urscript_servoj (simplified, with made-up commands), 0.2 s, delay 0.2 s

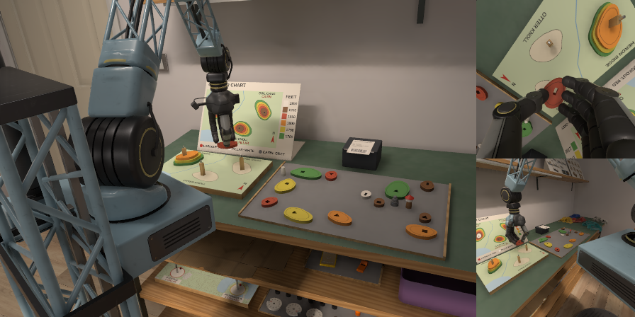R joints -34 36 -1 106 0 37 -26, 606 354 145, 1 0 -100, 51 86 1, 23, tips 0 -25 177, 30 20 178, 0 22 179, -30 17 179. Torso joints 564. Base. Camera -219 -661 661, 59 69 -42, 73 -68 -9
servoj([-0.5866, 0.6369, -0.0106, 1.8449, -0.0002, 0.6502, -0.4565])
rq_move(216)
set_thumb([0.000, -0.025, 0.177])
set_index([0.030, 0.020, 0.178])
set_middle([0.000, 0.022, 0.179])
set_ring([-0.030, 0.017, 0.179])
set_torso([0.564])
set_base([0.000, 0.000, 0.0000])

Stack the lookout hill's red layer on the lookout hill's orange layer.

servoj([-0.6851, 0.6940, 0.0906, 1.7330, -0.0923, 0.7065, -0.5718])
rq_move(241)
set_thumb([0.000, -0.014, 0.173])
set_index([0.030, 0.016, 0.177])
set_middle([0.000, 0.015, 0.177])
set_ring([-0.030, 0.011, 0.177])
